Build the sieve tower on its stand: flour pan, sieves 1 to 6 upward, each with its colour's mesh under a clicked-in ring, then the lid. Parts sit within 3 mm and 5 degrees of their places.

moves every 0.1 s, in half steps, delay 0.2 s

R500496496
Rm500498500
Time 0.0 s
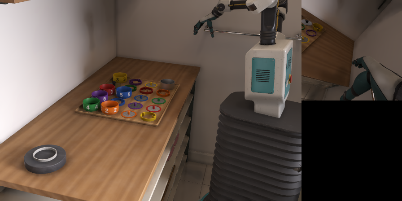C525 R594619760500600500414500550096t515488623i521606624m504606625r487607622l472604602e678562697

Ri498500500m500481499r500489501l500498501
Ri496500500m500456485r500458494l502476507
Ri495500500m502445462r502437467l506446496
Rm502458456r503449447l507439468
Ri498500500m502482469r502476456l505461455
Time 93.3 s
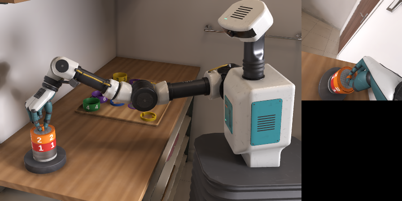C525 R412649505499600499434499425001t516534624i516556626m507545563r490543556l478542551e502623523

R502516498
R500508498
R502504498
R504500498
hold
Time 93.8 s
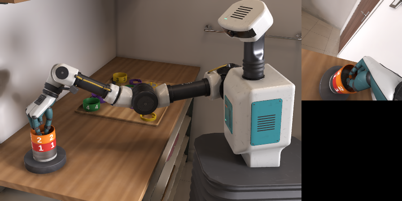C525 R412654505499600499434499425001t516534624i516556626m507545563r490543556l478542551e503625523

Rt501514495
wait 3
Rt500507498i501493498
R504496498t500500501i500499500
Rt500498500i500502500
R504492498t500496500i499504500
R504482498t500490499i499513499m500500502r500499502l500499501
R502468498t499490500i499513499m500500504r500498506l501497503
R502454498t499496500i499508499m500499504r500499504l500499504
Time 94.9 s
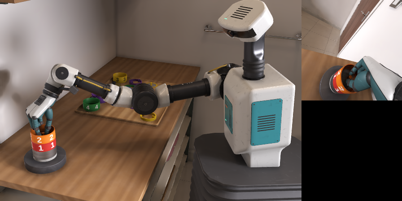C525 R412654505500600499434499425006t516531624i516559626m507545563r490543556l478542551e503624523

R506446503i500502500m500499507r500499503l500499503
R516448532500496500500m500500504r500499505l500501504
R526460566500492500500m499501504l501499504
R533488589500492500500i500499500m499500502r500500504l501499504
R537510595500492500500t500505500i500494500m500499504r500500502
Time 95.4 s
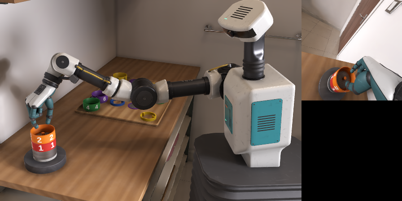C525 R413642510499600499435499424017t515525624i515569625m507544570r490540563l478540556e502621527

R538526597500490498500i501490500
R539528595500490498500t500505500i500495500m500500502
R537534595502490500500t500504500i500495500
R535534593500490500500t500504500
R537536595500490498500t500502500i500499500
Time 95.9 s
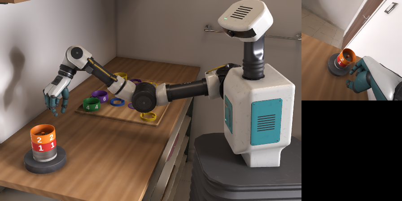C525 R423647536499600499442499419007t515530624i516562626m506543574r490540566l479539559e505634545

R537536593500490498500t500504499i501494499m500500499
R537540593500492500500t499500500i500499500m500501500
R535538593500492500500t500505498i501494498m500500499r500500499
R535538593502490500500t500500501i500502500m500500501r500501500
R534536587502490500500
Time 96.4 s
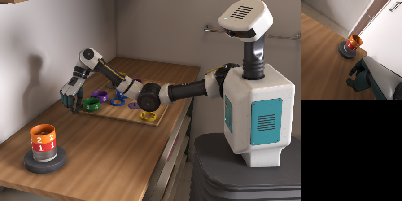C525 R433658562500600500449499414001t515534624i516557625m506544574r490540566l479539559e513640563

R530530570500494500500t500499501r500500501
R520520549500496500500
R513512528
R507506509
hold
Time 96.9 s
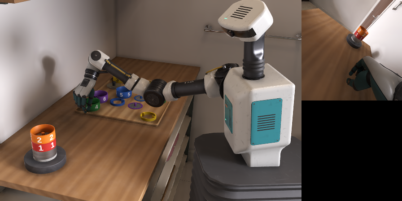C525 R439667581500600500455500411001t515535624i516559625m506544575r490540566l479539559e517640573

hold
hold
B499499497
B497495487
B495490472
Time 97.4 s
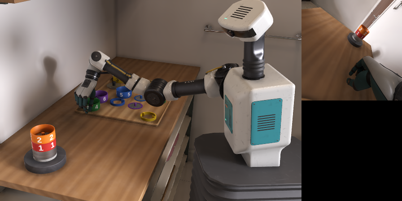C525 R440668583500600500455500411001t515535624i516559625m506544575r490540566l479539559e518640574

B492485458
B489480447
B487477439
B485475431
B484474428
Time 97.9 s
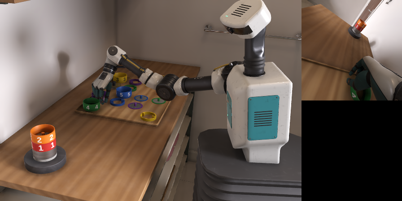C525 R462668617500600500441500420001t515535624i516559625m506544575r490540566l479539559e538640595

B485474428
B485475431
R500496496 B486477437
B489481447
B492485457
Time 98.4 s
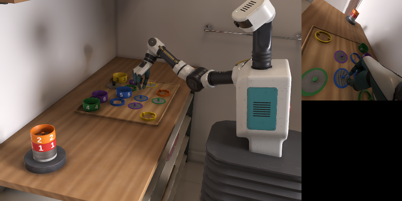C525 R509668661500600500422500438001t515535624i516559625m506544575r490540566l479539559e575640621

B494489470
B497495485
hold
hold
hold
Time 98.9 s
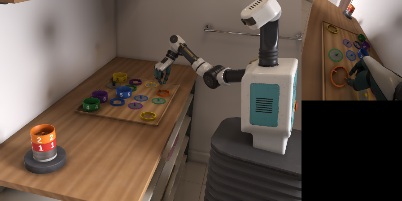C525 R528668674500600500416500446001t515535624i516559625m506544575r490540566l479539559e590640627

hold
hold
hold
hold
hold
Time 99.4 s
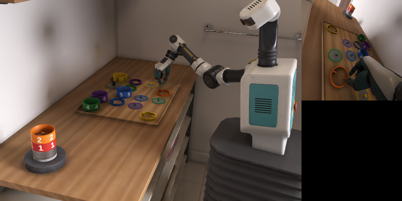C525 R528668674500600500416500446001t515535624i516559625m506544575r490540566l479539559e590640627

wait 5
R498518496
R495540495500498500500
R497546496
R500536496
R500524496
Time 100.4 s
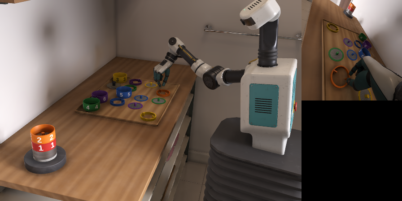C525 R527674674500600500417500445001t515535624i516559625m506544575r490540566l479539559e590641626

R500514498
R500506500
R498500502t500505500i500496500
R498496502
R500494500t500505500i500496500
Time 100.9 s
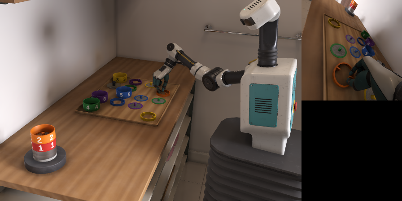C525 R526680674500600500417500445001t515535624i516559625m506544575r490540566l479539559e589642626

Rt500505500i501496500
Rt500503499i500497499m500500499r500500499
R500486496t500507497i501493497m500500497r500500497l500501498
R500474496t501510496i502490496l501500497
R502456496m500500497r500500497l501500497
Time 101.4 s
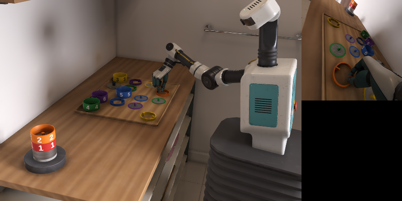C525 R526680675500600500417500445000t515540625i516555626m506544575r490540566l479539559e588641626

R502444496m500500497r500500497l501500498
R502440496m500500497r500500497l500500498
R502446496500504500500m500500497r500500497l500500498
R502466498500530500500m500500497r500500497l500500498
R500486498500558500500
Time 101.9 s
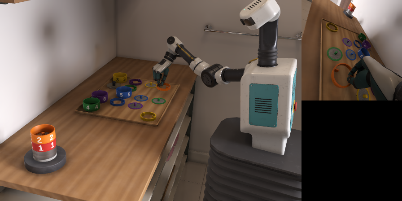C525 R526668675500600500416500445000t515540624i517555625m506544569r491540561l479539555e588637627

R500494496498566500500m500500497r500501497l500501498
R496464498500550502500
R490430499500528504500m500500497l500501498
R483412504501518506500t502510497r499501499l500501499
R477416507502516504500
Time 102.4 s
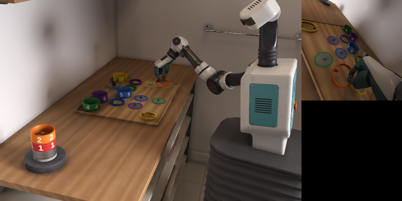C525 R525661675499600500401499486000t515540624i517555625m506544565r491541557l479540552e595645627

R464428514502514504500m500501499r499501499l500501499
R451442518502514504500
R447466520502512504500
R453488518502508502500r500502499
R471500511
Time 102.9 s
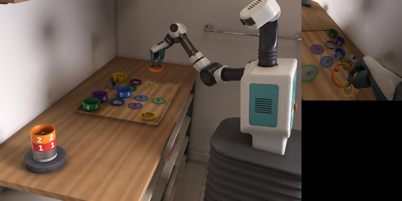C525 R515642680495600501400495500000t516541624i517555625m506545563r490542556l478542551e582632625

R485502504
R496500500
hold
hold
B500500502
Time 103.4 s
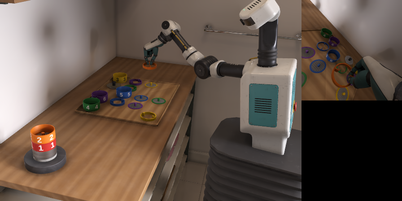C525 R509643683494600502400494502000t516541624i517555625m506545563r490543555l478542551e578627624

B501500507
B501499516
B502499526
B502499535
B503499543
